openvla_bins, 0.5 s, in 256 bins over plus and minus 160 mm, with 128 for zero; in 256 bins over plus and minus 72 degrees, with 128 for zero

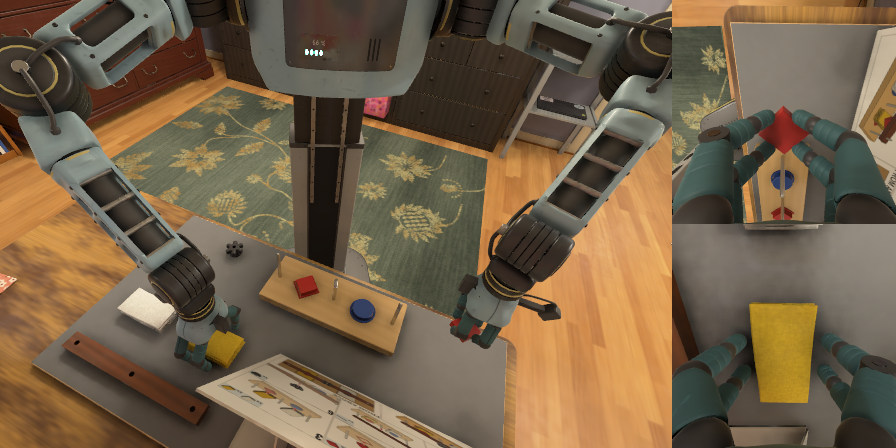R -242 230 617, -8 69 72, 39 -65 66, 72, tips 19 -44 131, 19 44 131, -19 44 131, -19 -44 131. L 236 183 561, -8 69 72, -39 64 -66, 16, tips 19 15 130, 19 -17 131, -19 -17 131, -19 16 131. Base. Camera 651, 8 -69 -72

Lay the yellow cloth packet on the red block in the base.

128 128 128 128 128 128 85 128 141 127 128 110 127 128 111 127 128 144 127 128 128 128 128 128 128 1 128 128 128 128 128 128 128 128 128 128 128 128 128 128 128
